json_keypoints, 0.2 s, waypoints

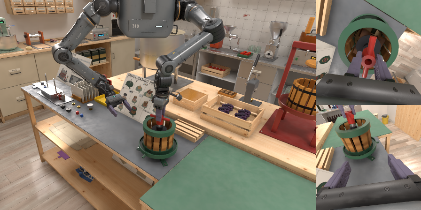R 220 -164 174, 80 46 -38, 49 -87 0, 94. L 411 14 233, -1 -1 -100, 80 -60 0, 34. Base. Camera 1358 -256 817, -86 23 -46, 23 97 5
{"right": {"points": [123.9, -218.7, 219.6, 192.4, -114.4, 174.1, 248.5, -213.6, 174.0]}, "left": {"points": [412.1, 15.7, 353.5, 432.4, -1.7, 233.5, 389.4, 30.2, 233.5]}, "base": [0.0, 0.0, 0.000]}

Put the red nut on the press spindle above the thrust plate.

{"right": {"points": [123.7, -219.2, 219.7, 192.2, -114.8, 174.3, 248.3, -214.0, 174.1]}, "left": {"points": [411.9, 14.4, 352.7, 416.2, 5.0, 232.8, 405.3, 21.7, 232.7]}, "base": [-0.1, -0.2, 0.000]}
